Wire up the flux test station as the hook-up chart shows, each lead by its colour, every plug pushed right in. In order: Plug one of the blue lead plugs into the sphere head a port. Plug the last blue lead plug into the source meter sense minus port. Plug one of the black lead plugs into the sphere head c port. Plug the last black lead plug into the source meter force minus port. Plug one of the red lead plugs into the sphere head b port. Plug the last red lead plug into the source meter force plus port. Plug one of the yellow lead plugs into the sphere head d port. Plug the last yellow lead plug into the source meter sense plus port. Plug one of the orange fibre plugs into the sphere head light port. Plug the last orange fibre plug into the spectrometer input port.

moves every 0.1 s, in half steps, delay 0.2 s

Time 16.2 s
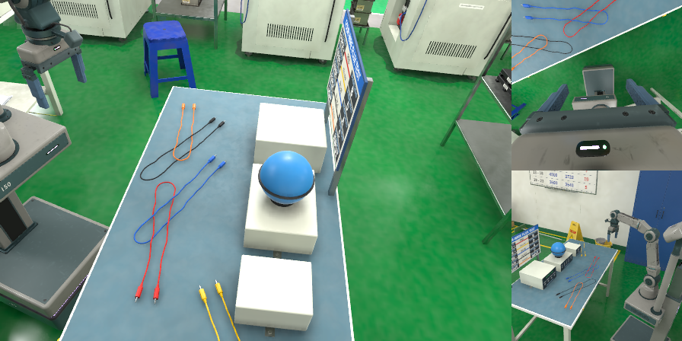C546 R396628427499600500462500407110e316587459

hold
B503500501
B512500505
B524500510
B536501515
B547501519
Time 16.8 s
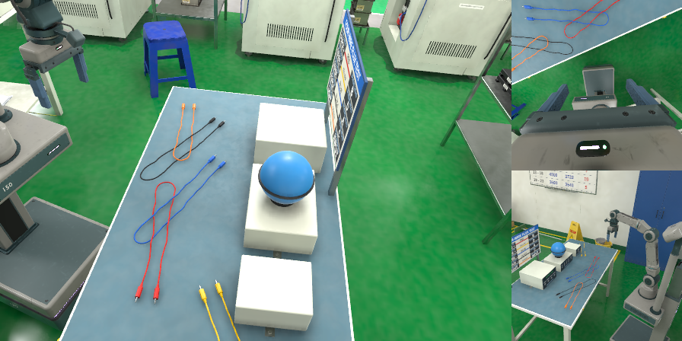C546 R399628427500600500463500407110e317587459

B556501522
B562501523
B566502526
B568502527
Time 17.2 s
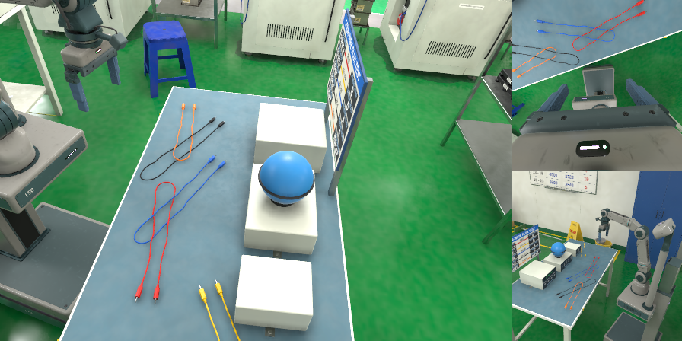C546 R421628426499600500468500405110e335587454

B567502526
B564501524
B559501523
B552501521
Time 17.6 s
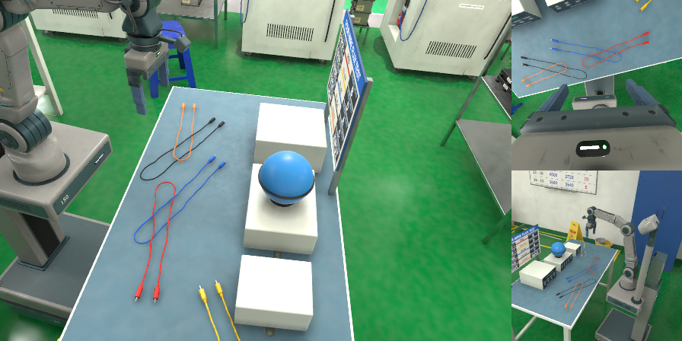C546 R451628428499600500476500403110e363587449

B543501518
B532501512
B520500506
hold
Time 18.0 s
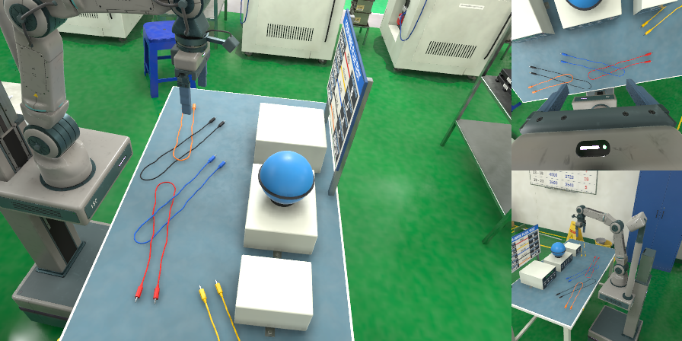C546 R473628430499600500482500402110e385587446

hold
hold
hold
hold
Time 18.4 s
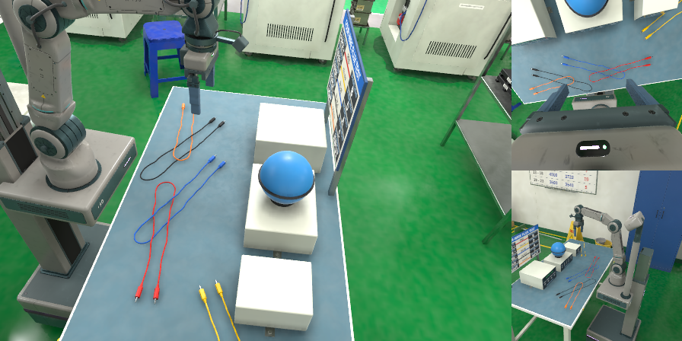C546 R475628430499600500482500402110e391587446

hold
R499502502500500500460
R504518511501494498460
R506538523499488497460
R508562538498478495460
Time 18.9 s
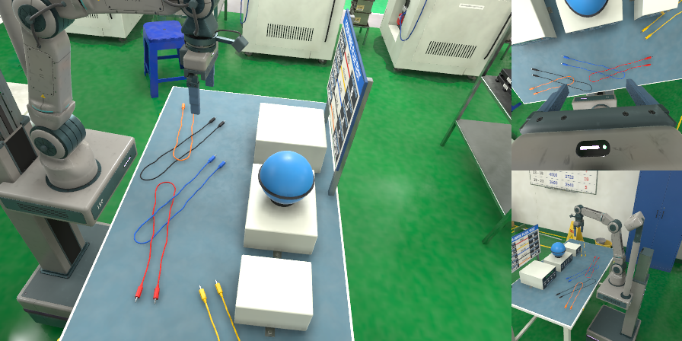C546 R476628430499600500482500402110e390587446

R511582548500468491462
R513590554501462489500
R515592555501462489500
R516594557501462489500
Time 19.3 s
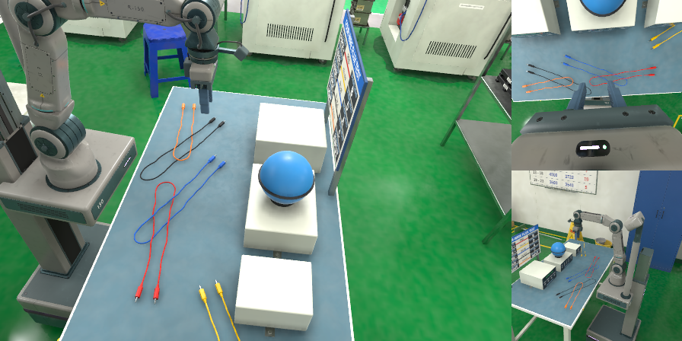C546 R477640438503600500497500400032e387586447

R513594558501460489500
R514592556503460490500
R514592556503462490500
R514594556505462489500
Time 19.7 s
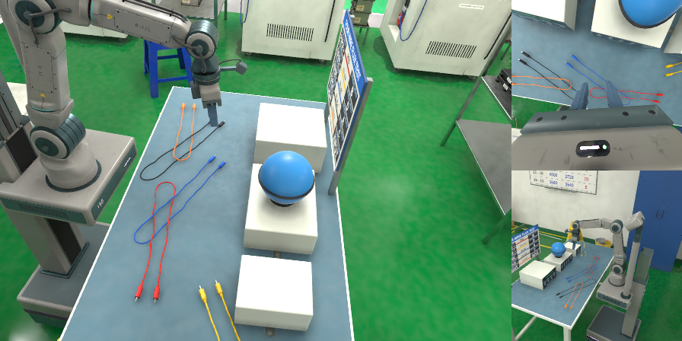C546 R480658448509600502522500402032e387586449

R511592557505460489500
R511592553505462491500
R512594551506462492500
R510598550506462492500
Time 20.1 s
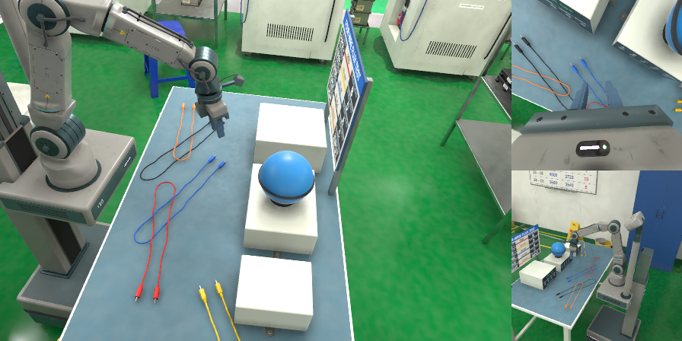C546 R483680461515598510552500414032e392587449

R509600545509460491500
R506602537508462493500
R505598525508466493500
R503580515504476496500
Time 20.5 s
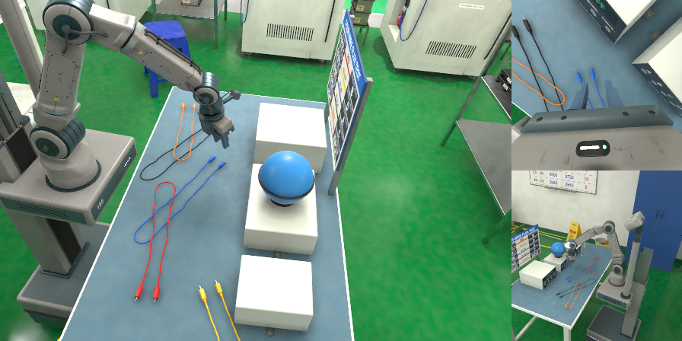C546 R484700472517597519574500433032e404591447

R502558505
R499530502501498498500
R500510500
hold
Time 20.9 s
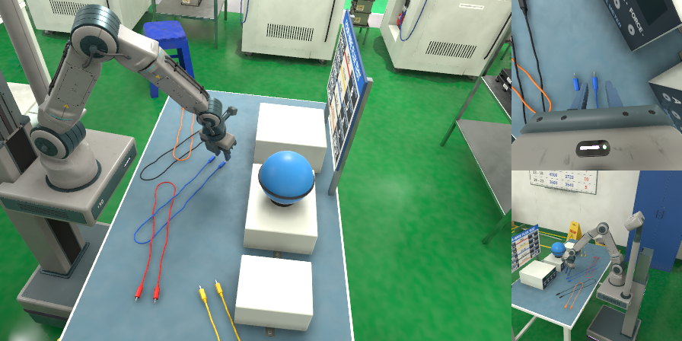C546 R485718476515596525584500446032e417598443

hold
hold
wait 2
R501500498
hold
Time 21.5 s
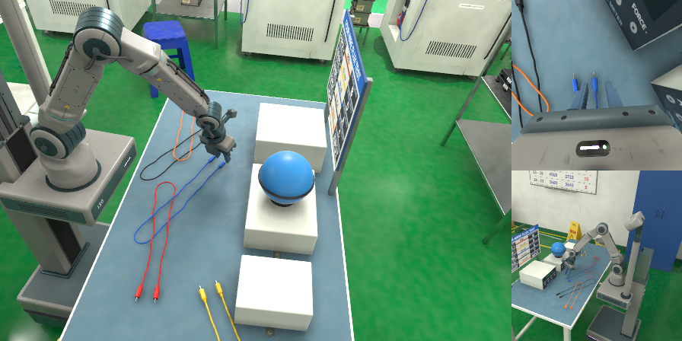C546 R485719476516595525584500446032e417598443

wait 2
R496510503
R494522504502500501500
R494532504
R496536503
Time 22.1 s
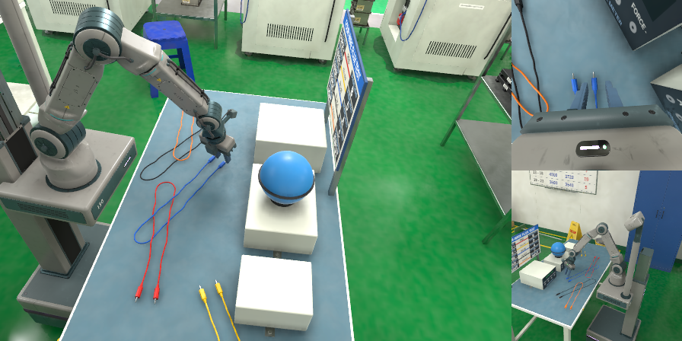C546 R485720476516595525584500446032e418599442

R496532503499498502500
R499522502
R500510500500500500500
hold
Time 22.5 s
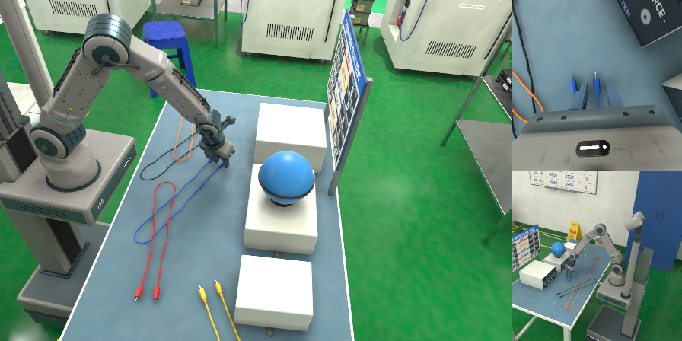C546 R484726477515595526585501447032e422602442

hold
hold
R500500500500500500468
hold
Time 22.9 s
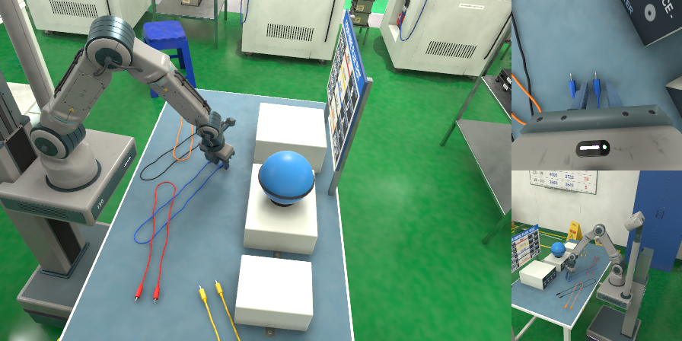C546 R484728477515595526585501447032e423602442

hold
hold
R500490500
R500472500500502500500
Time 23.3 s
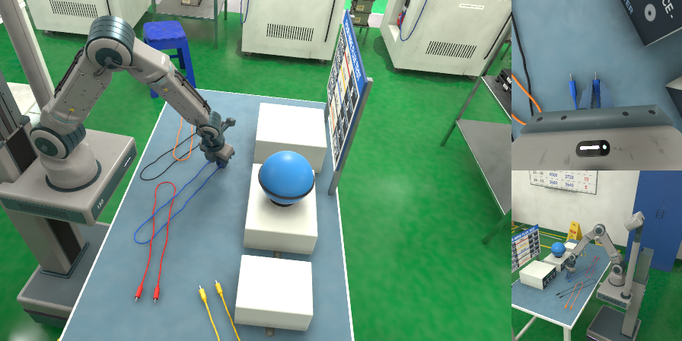C546 R484728477515595526585501447011e423602442

R501458498500510500500
R503456495500524500500
R505460491503532499500
R506462488503536499500
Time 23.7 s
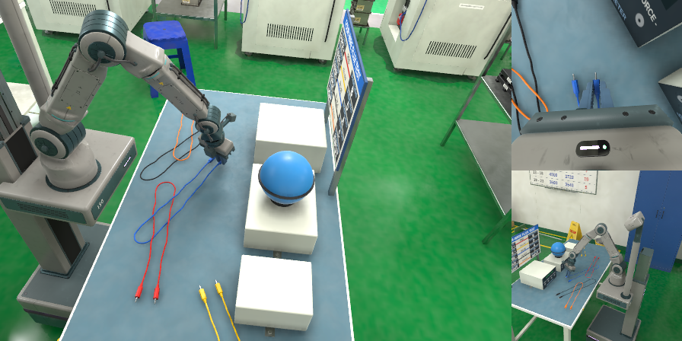C546 R484722476517595525582501443011e420600443

R508466479500536500500
R511470474500536500500
R512476468500536500500
R515484463500538500500
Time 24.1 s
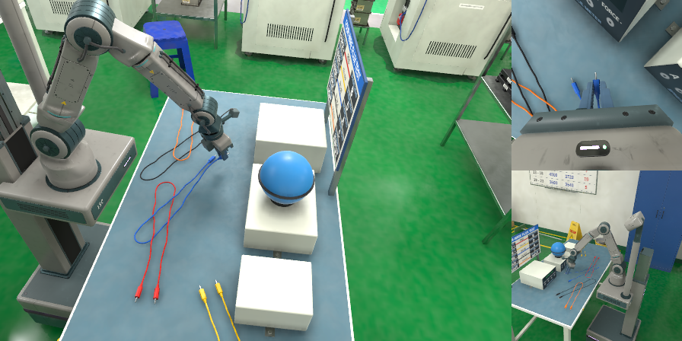C546 R485715474522595522567501426011e412595447

R515490461500538500500
R515494461499536497500
R515498461499536497500
R515500461500536500500
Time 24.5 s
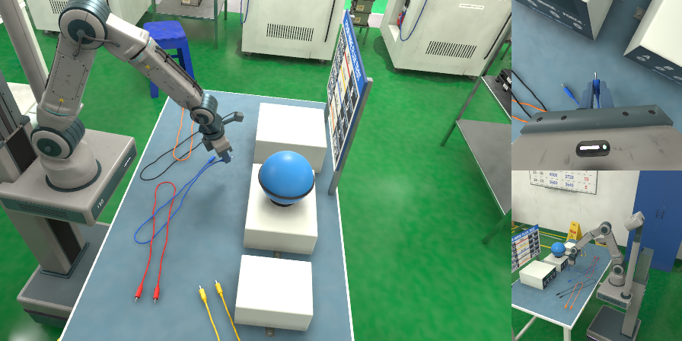C546 R489711465528595514541501409011e409594449

R520504461500536500500
R521508463500538500500
R521514468500538500500
R524518470498536499500
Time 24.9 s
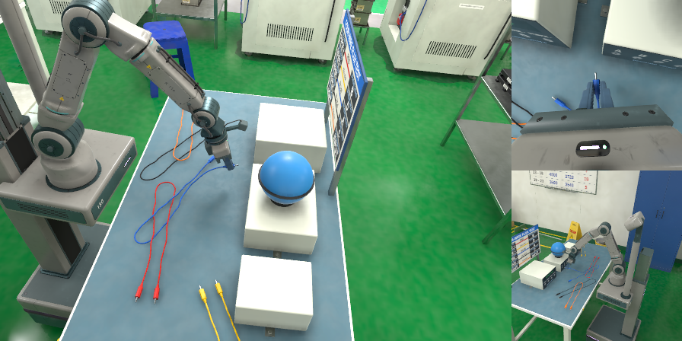C546 R492711458531595507520501402011e410594452

R528524476498528499500
R527530487500516500500
R521526495
R510514498
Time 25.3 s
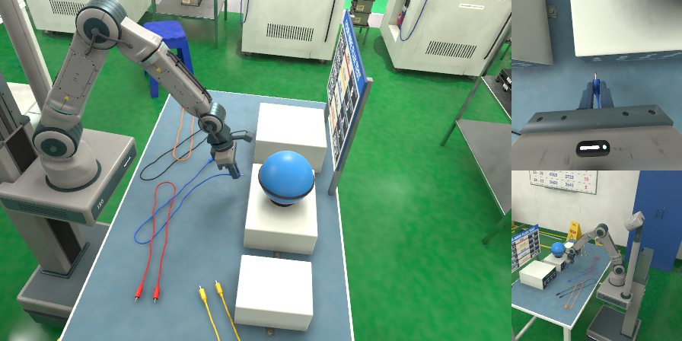C546 R498716452532595498493500400011e415597456

hold
R500498500
hold
R504498497
R511498496
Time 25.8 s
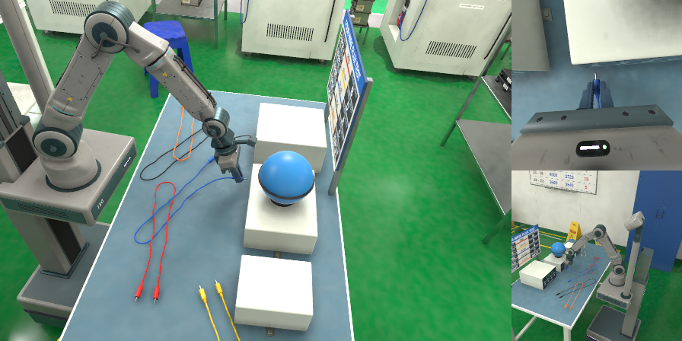C546 R500718451532595498492500400011e419599457

R515500497
R517500497499500502500
R519500498
R519500498
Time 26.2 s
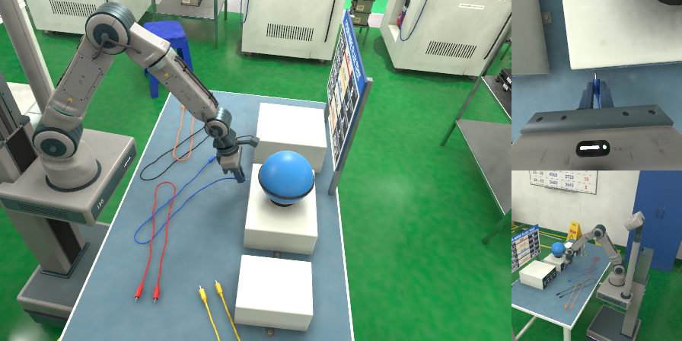C546 R502718451532595498492500400011e420600456

R523498498
R524498497
R523498498
hold
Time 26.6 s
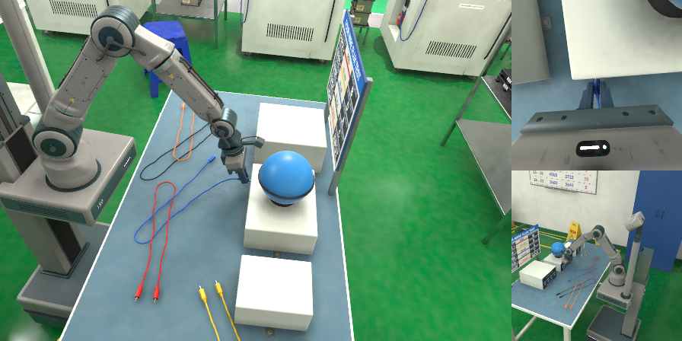C546 R505718451530595497492500400011e423602457

R510498498
R503498499
R500498500
R497498501
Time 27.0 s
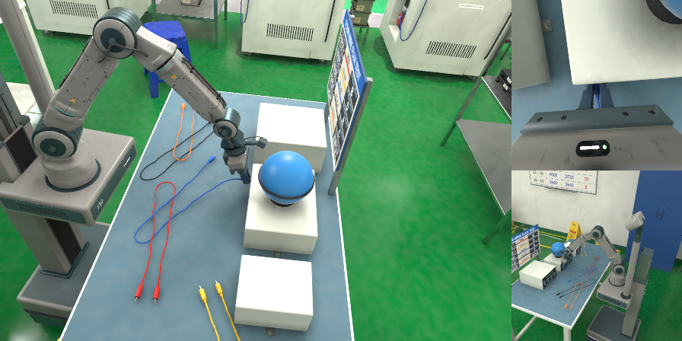C546 R506718450529596497492500400011e424602457

R496498500
R496498500500500500500
hold
hold
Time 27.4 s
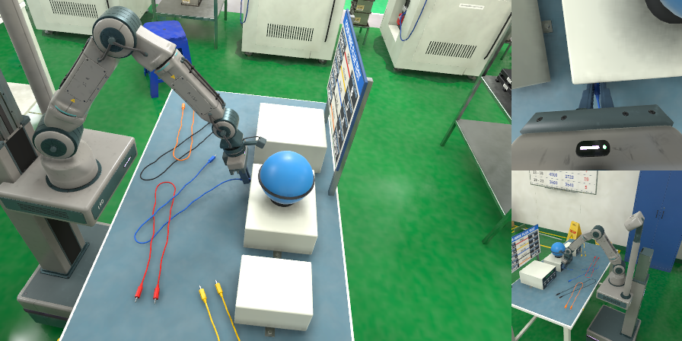C546 R506718450531595497492500400011e423602456

R496498500500500500521
hold
hold
hold
hold
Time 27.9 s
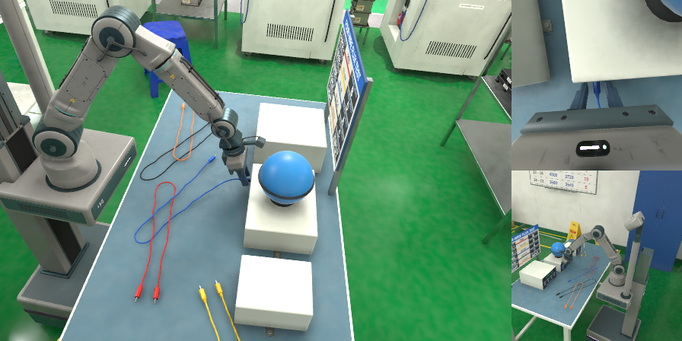C546 R506718450531595497492500400032e423602456

R500500500
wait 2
R495482502502502501500
R487464504501500503500
R475456514499488502500
R468462524500476500500
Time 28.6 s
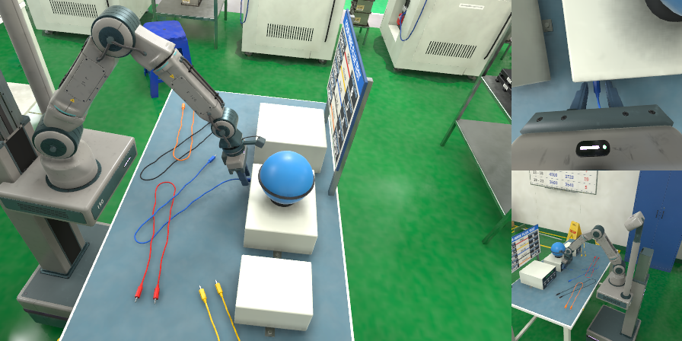C546 R505717451530595498492500400032e422601456

R466474532500468500500
R466484536500462500500
R467494539500460500500
R467498539500462500500
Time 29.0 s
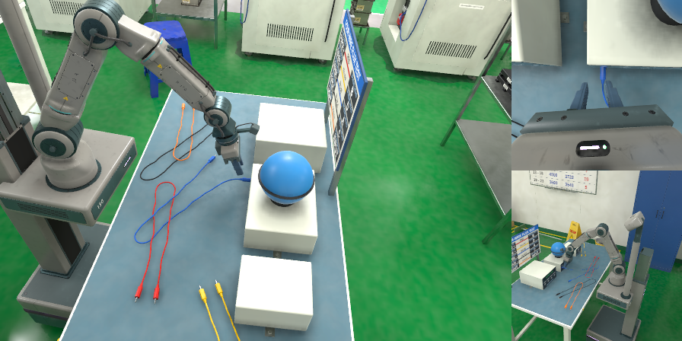C546 R500710454530595501503500400032e414596455

R467500539502462501500
R466504541502460501500
R466504541500462500500
R466502541500462500500
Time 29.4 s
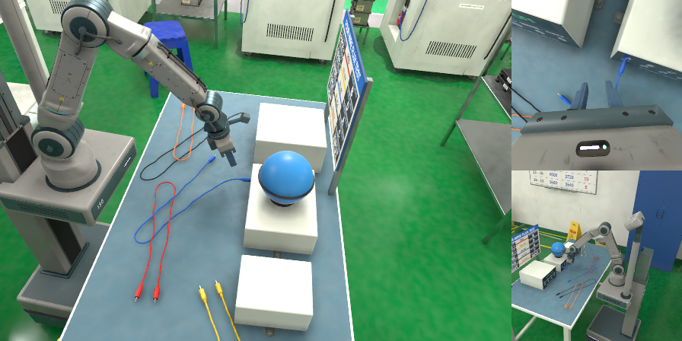C546 R493708462529595509531500405032e409594451

R464502540500462500500
R465506538502460501500
R466508541502460501500
R467512539500462500500
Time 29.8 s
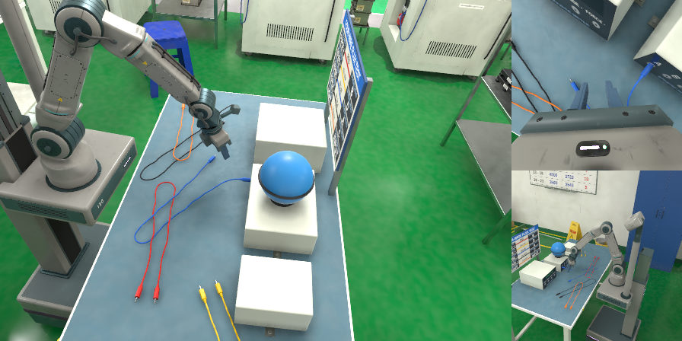C546 R486709471525595517556501417032e407592449

R468520537500462500500
R470528532500464500500
R483536520500476500500
R490540511500488500500
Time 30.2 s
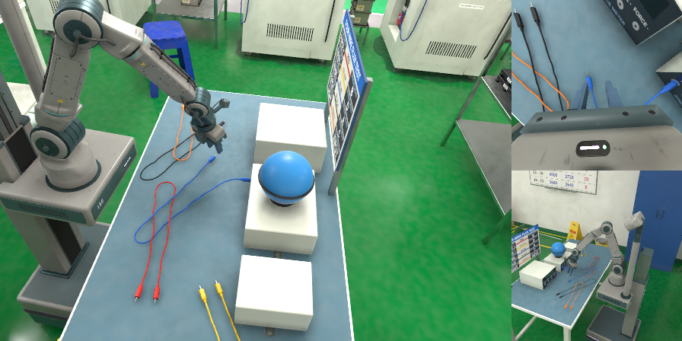C546 R477712480518595525579501439032e407593447

R496528504
hold
hold
R500520500
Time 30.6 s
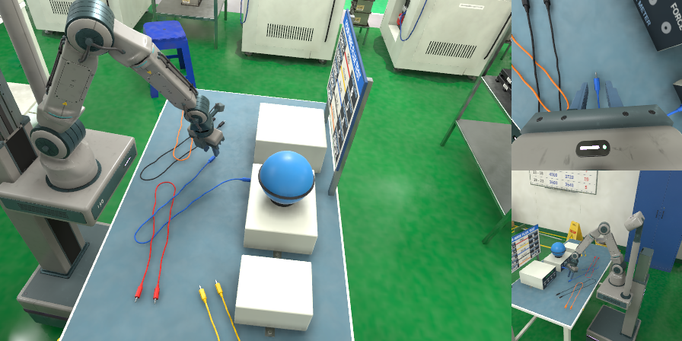C546 R475719483515595527586501449032e412595446

R500538500
R500544500
R500534500
R498520499
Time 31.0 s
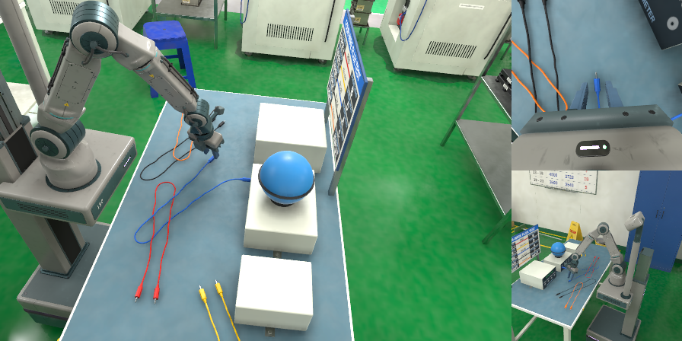C546 R475722483515595527586501449032e416597446

hold
hold
R500500500
hold
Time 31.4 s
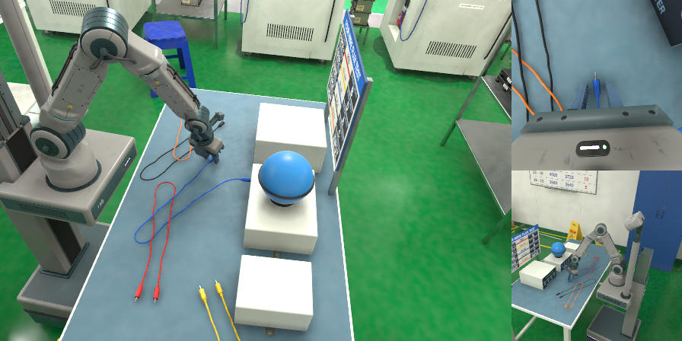C546 R475728483515595527586501449032e419599445

hold
R500500500500500500468
hold
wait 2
R500490500
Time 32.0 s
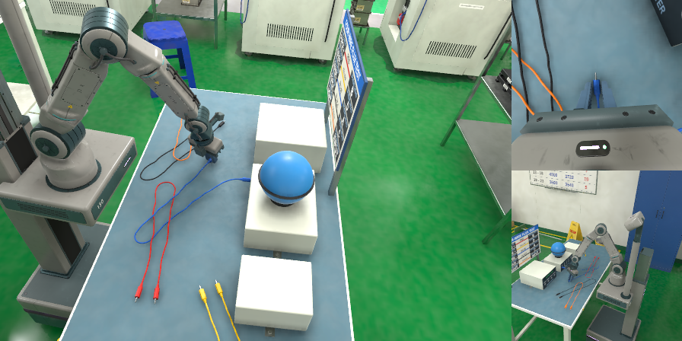C546 R475728483515595527586501449011e419599445

R500472500500502500500
R502458501500510500500
R505452503500524500500
R510454507500534500500
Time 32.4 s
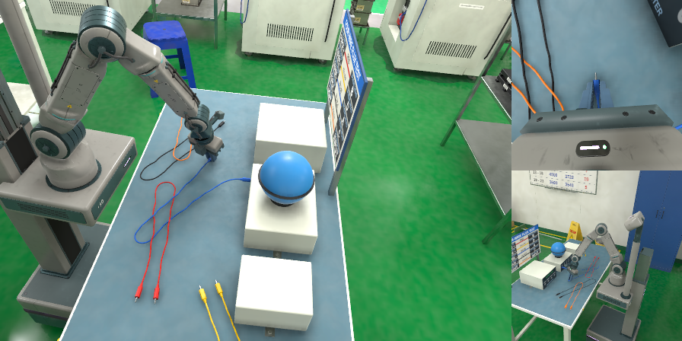C546 R475725483515595527585501448011e417598446

R516456513503536499500
R523464516501536498500
R530472520500538500500
R532480525500538500500
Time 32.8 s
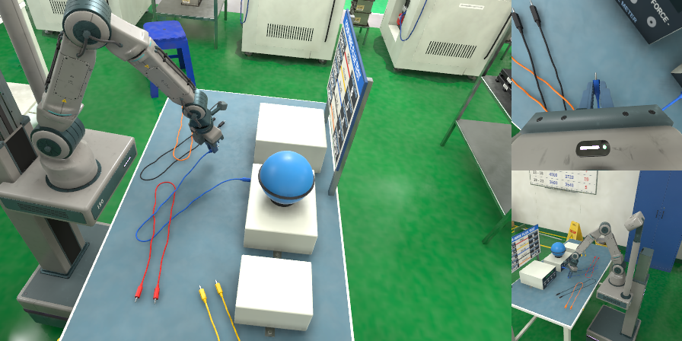C546 R477716484521595523573501431011e409593451

R536486527501538498500
R536492527501538498500
R536496527501538498500
R536498527500538500500
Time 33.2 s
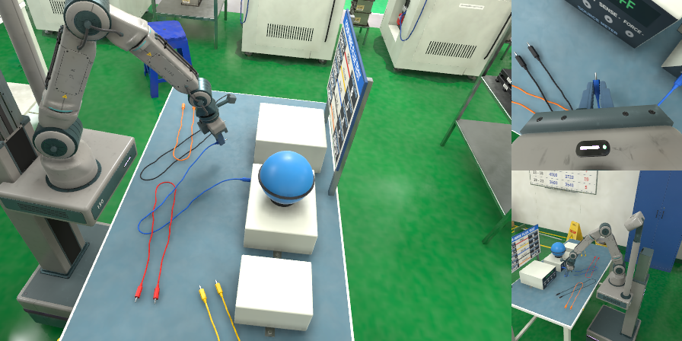C546 R483711489526595517551501414011e408593460

R538502526500538500500
R539504524500536500500e511520562
R538508522499536497500e513524563
R537512519499538497500
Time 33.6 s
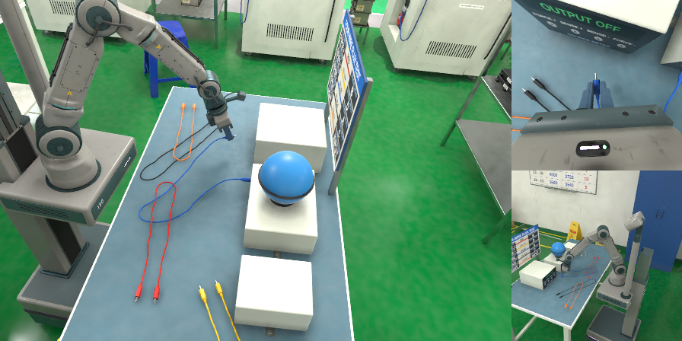C546 R491711495530595509526500403011e410596470

R537520515500538500500
R538526510500528500500
R534530504500516500500
R522526500
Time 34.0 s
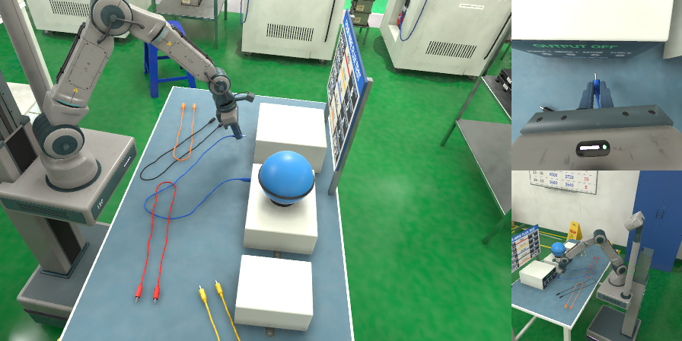C546 R499713499532595500499500400011e413602482

R510514498
R503502499
hold
hold
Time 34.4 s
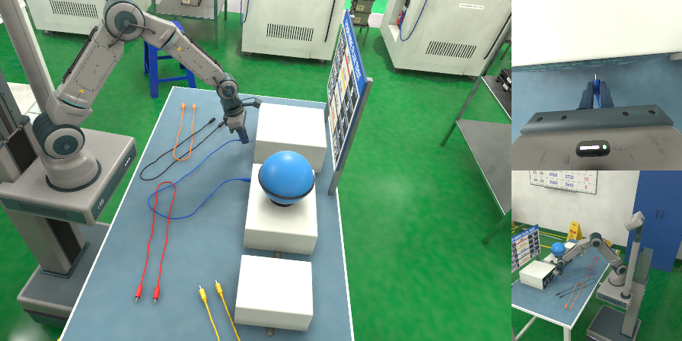C546 R504718499532595497492500400011e418606486

R507498499
R514498498
R520500497
R520500497500502500500
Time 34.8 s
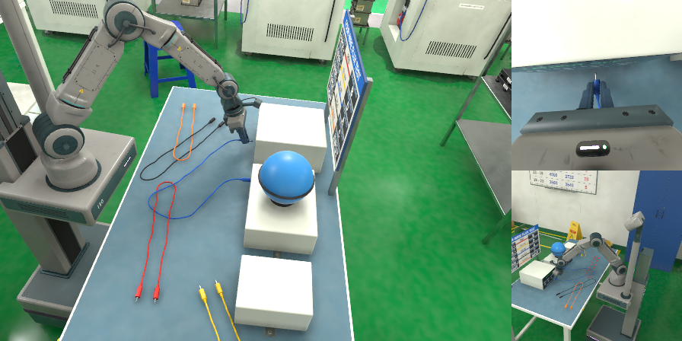C546 R504718499532595497492500400011e419607486

R519498498
R520498497
R524498497
R524498497
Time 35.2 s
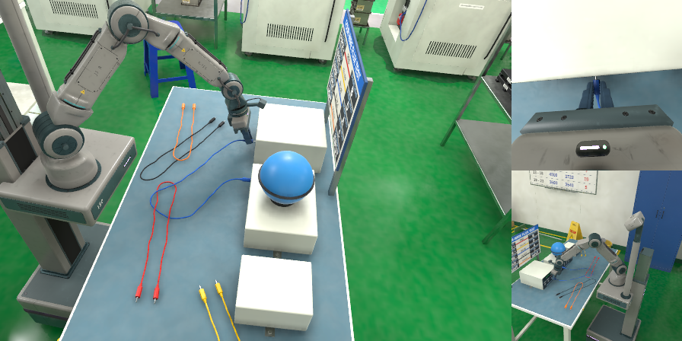C546 R508718499531595497491500400011e421608486

R522498496
hold
R508498497
R501498498
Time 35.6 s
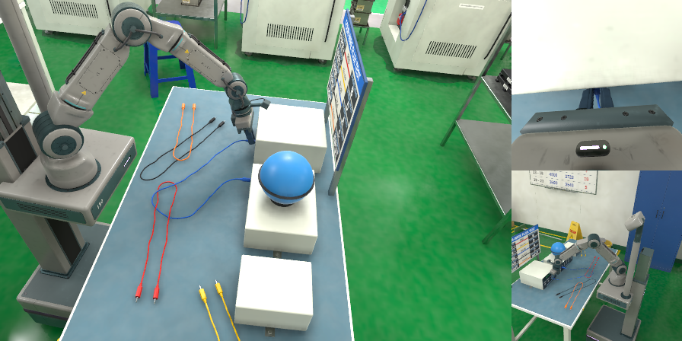C546 R510718499530595497491499400011e423610485

R499498497
R496498498
hold
R496498498
